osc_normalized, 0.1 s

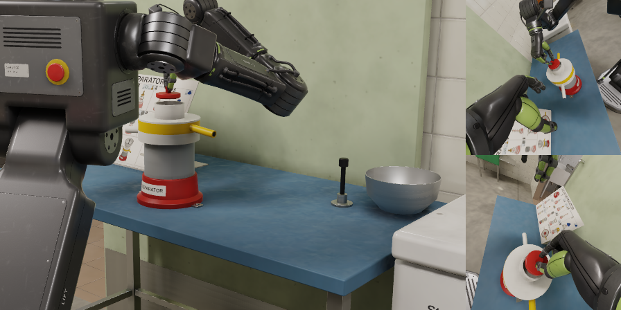R 431 -80 299, -11 14 -98, 81 59 0, 2, tips 15 34 125, 16 58 126, 7 45 63, -10 43 56, -22 42 51. L 493 142 395, -1 0 -100, 0 100 0, 78, tips 15 -1 125, 24 -94 126, 6 -94 126, -10 -40 66, -21 -39 60. Base. Camera -1244 -705 524, 94 26 -22, 27 -96 1

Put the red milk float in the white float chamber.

[0.000, 0.001, -0.003, -0.002, 0.000, 0.007, 1.00, 0.000, 0.000, 0.000, 0.000, 0.000, 0.000, 0.000, 0.000, 0.000, 0.000, 0.000, 0.000, 0.000, 0.000, 0.000, -0.001, -0.002, 0.000, 0.000, 0.000, 0.000, -0.63, 0.000, 0.000, 0.000, 0.000, 0.000, 0.000, 0.000, 0.000, 0.000, 0.000, 0.000, 0.000, 0.000, 0.000, 0.000, 0.000, 0.000, 0.000]
